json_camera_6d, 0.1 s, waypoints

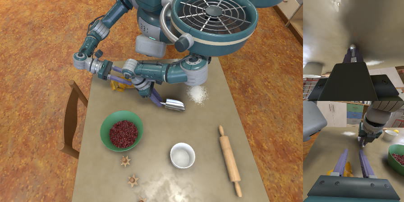R -94 -100 734, 93 32 16, -21 85 -49, 36. L 38 5 743, 49 53 69, 21 -84 50, 14. Camera 1249, 0 -50 -86
{"right": {"position": [-0.094, -0.100, 0.734], "rotation": [0.298, -0.423, -0.856, -0.208, 0.846, -0.490], "gripper": 0.036}, "left": {"position": [0.038, 0.005, 0.743], "rotation": [-0.845, 0.095, 0.526, 0.213, -0.842, 0.495], "gripper": 0.014}}

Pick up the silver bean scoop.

{"right": {"position": [-0.094, -0.099, 0.734], "rotation": [0.298, -0.417, -0.859, -0.214, 0.848, -0.486], "gripper": 0.036}, "left": {"position": [0.038, 0.005, 0.742], "rotation": [-0.846, 0.096, 0.525, 0.212, -0.842, 0.496], "gripper": 0.032}}
